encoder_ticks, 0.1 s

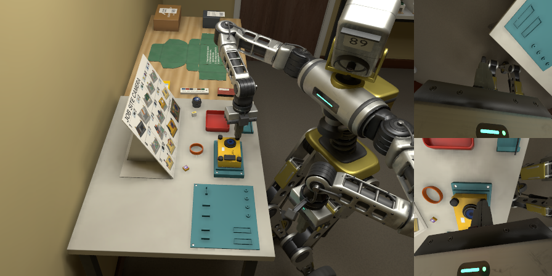R joints 105 55 -111 137 -91 79 2, 300 -184 81, 1 -1 -100, -98 21 -1, 0. L joints 85 68 -80 123 92 -96 55, 360 270 121, 0 0 -100, 0 -100 0, 0. Torso joints 379. Base. Camera 867 640 942, -35 -66 -67, -90 44 4
3242,2676,787,3604,1015,2941,2076,0,3014,2825,1141,3445,3091,958,2670,0,379,0,0,2048

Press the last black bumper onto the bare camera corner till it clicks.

3239,2676,788,3604,1008,2939,2077,5,3017,2824,1143,3444,3093,955,2670,0,378,0,0,2048
